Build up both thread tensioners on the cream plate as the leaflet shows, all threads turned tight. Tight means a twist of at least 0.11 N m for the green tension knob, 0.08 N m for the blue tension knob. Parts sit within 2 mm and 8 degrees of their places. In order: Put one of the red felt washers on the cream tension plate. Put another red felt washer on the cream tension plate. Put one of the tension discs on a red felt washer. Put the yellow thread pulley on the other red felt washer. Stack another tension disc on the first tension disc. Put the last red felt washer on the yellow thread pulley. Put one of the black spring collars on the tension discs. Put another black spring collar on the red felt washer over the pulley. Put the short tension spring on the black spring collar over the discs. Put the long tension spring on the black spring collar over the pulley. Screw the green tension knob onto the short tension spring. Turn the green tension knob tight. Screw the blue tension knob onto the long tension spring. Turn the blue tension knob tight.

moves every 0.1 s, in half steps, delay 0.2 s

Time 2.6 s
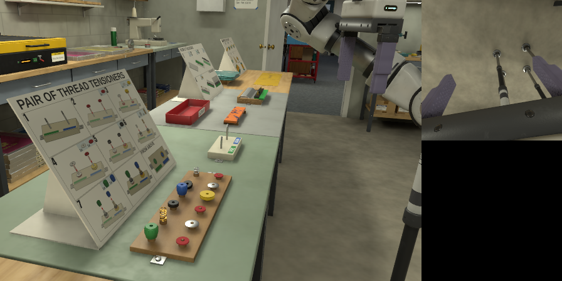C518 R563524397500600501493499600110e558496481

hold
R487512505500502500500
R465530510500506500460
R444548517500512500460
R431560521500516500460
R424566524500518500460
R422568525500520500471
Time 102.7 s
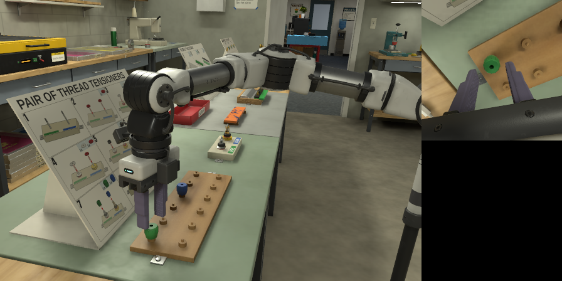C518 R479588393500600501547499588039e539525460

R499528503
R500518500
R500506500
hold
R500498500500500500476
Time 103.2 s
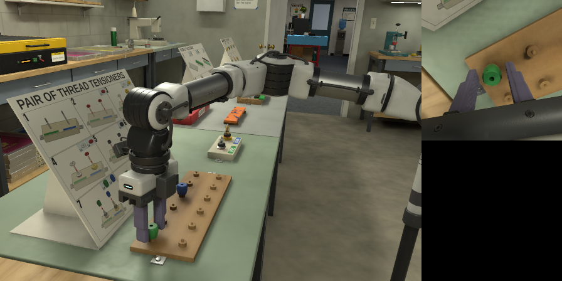C518 R478595393500600501547499588039e538529460

hold
R500500500
hold
hold
hold
hold
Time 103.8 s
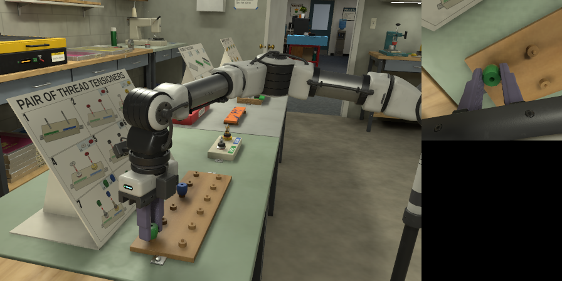C518 R478595393500600501547499588024e538529460

hold
R500490500
R501478504
R507464521
R513458544
R521466573
R528482594
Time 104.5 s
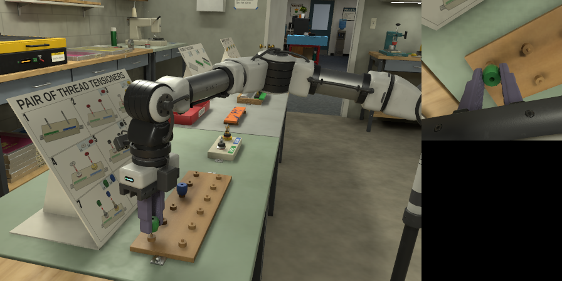C518 R479589396499600501547500588023e540525464

R529490604
R530490606
R529492604e552484579
R531492604
R531492604
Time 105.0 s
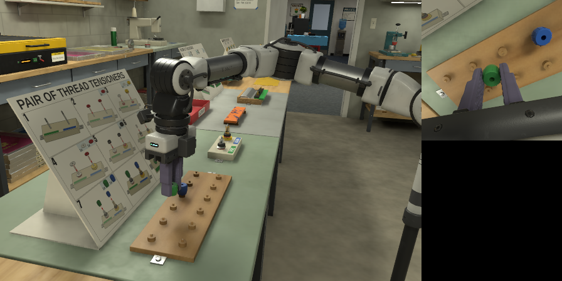C518 R486585419499600500548500588023e549522483

R529492604
R529492604
R529492604
R529492604
R529492604
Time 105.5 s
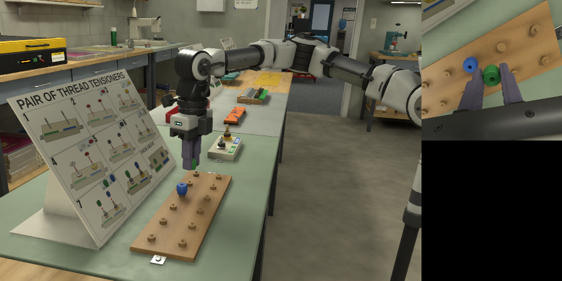C518 R494582448500600500547500588023e566519503

R529492604
R529492604
R529492604
R529490604
R529492604
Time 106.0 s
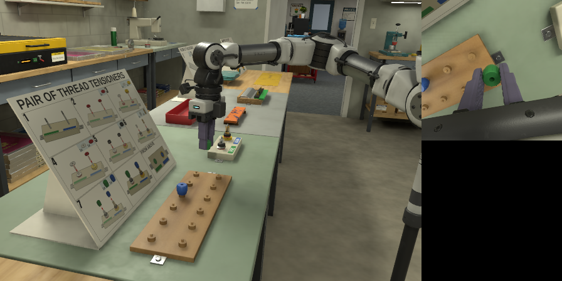C518 R502580476500600500547500588023e584519515

R529494604
R529500598
R525506586503500501500
R515520556
R507530525
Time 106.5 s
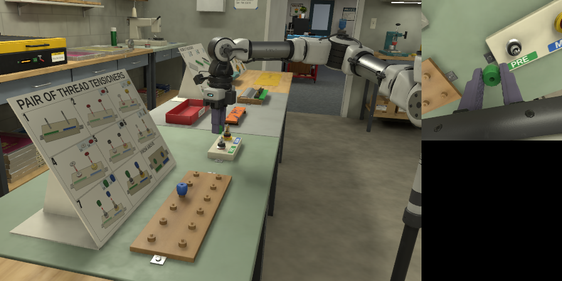C518 R511579504500600500547500588023e599520522

R502524506
R500508500
hold
hold
hold
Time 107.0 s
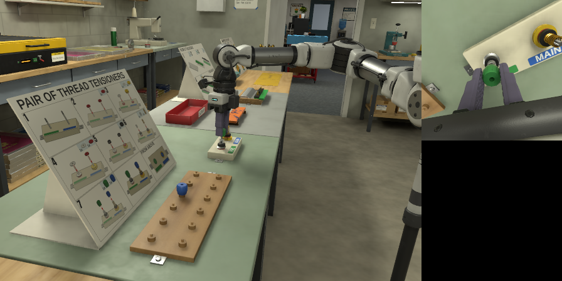C518 R513583512500600501547500588023e602523523

hold
R502502499
R502504499
R500504500
R500506500
R500508500
R500508500
R500508500
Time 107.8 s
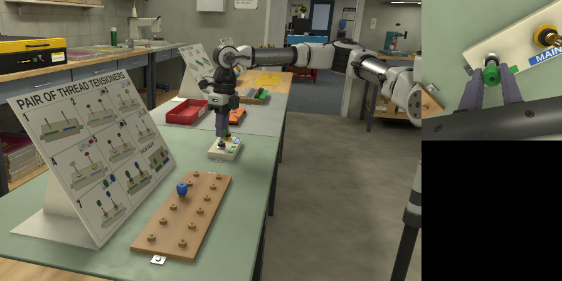C518 R513585512500600501547500588023e602523523

R500500500
hold
hold
hold
hold
hold
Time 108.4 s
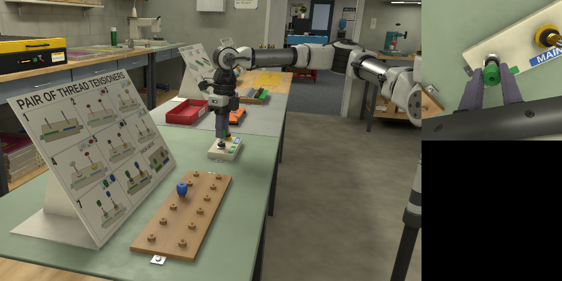C518 R513585512500600501547499588023e602523523

R500500500498550501500
R500502500497600499500
R500502500497618499500
R500502500498618501500
R500502500498618501500
R500502500498618501500
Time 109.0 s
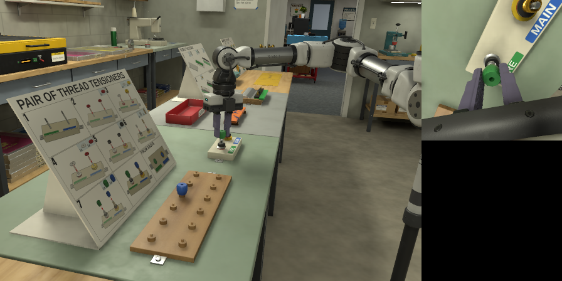C518 R513585512500600501593500536023e602521523

R498502501498618501500
R498502501498618501500
R497502499499620503500
R497502499499620503500
R498502501498618501500
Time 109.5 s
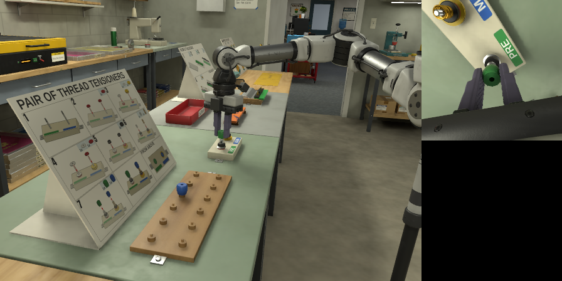C518 R513585512500600500574500432023e602517522

R498502501498612501500
R498502501500586500500
R498502501500556500500
R498502501500542500500
R496502501500540500500
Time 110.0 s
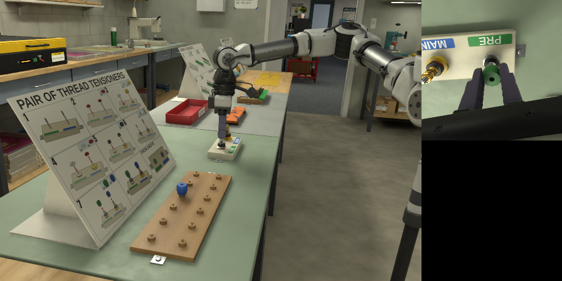C518 R513585512500600500487500401023e601511520

R496502501500538500500
R496502501498544501500
R498502501498572501500e501510504
R498502501498602501500e502514506
R496502501498616501500
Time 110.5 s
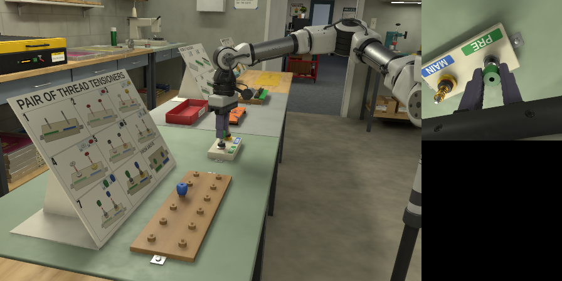C518 R513585511500600500448501415023e601509519

R498502501498618501500e501504502
R498502501498618501500e503508503
R498502501498614501500
R498502501499586503500e499494498
R498502501499556503500e504510505
